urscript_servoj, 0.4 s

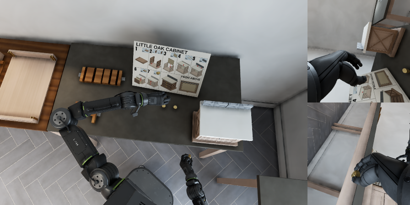R joints 19 46 -63 123 3 -26 -28, 422 -28 843, 83 16 -53, -13 99 9, 14, tips 13 25 104, 20 52 105, 5 52 105, -9 36 47, -18 35 43. L joints 118 86 -112 124 85 -25 -30, 519 269 1121, 71 0 -71, -36 86 -35, 28, tips 13 -19 104, 20 -59 105, 5 -60 106, -8 -34 55, -18 -33 50. Torso joints 722. Base. Camera 208 68 2087, 25 22 -94, 67 -75 1
servoj([0.3397, 0.7943, -1.1015, 2.1525, 0.0457, -0.4479, -0.4827]) # right
rq_move(210) # right
set_thumb([0.013, 0.025, 0.104]) # right
set_index([0.020, 0.052, 0.105]) # right
set_middle([0.005, 0.052, 0.105]) # right
set_ring([-0.009, 0.036, 0.047]) # right
set_little([-0.018, 0.035, 0.043]) # right
servoj([2.0671, 1.4928, -1.9526, 2.1624, 1.4853, -0.4405, -0.5214]) # left
rq_move(167) # left
set_thumb([0.013, -0.019, 0.104]) # left
set_index([0.020, -0.059, 0.105]) # left
set_middle([0.005, -0.060, 0.106]) # left
set_ring([-0.008, -0.034, 0.055]) # left
set_little([-0.018, -0.033, 0.050]) # left
set_torso([0.722])
set_base([0.000, 0.000, 0.0000])

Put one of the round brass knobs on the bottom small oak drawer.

servoj([0.5301, 0.9338, -1.2368, 2.0582, 0.0517, -0.1235, -0.6316]) # right
rq_move(253) # right
set_thumb([0.013, 0.038, 0.100]) # right
set_index([0.019, 0.048, 0.103]) # right
set_middle([0.005, 0.043, 0.100]) # right
set_ring([-0.009, 0.035, 0.047]) # right
set_little([-0.018, 0.034, 0.043]) # right
servoj([2.0668, 1.4930, -1.9530, 2.1626, 1.4843, -0.4399, -0.5210]) # left
set_thumb([0.013, -0.018, 0.104]) # left
set_middle([0.005, -0.061, 0.106]) # left
set_ring([-0.008, -0.035, 0.055]) # left
set_little([-0.018, -0.033, 0.049]) # left
set_base([0.000, 0.000, -0.0002])
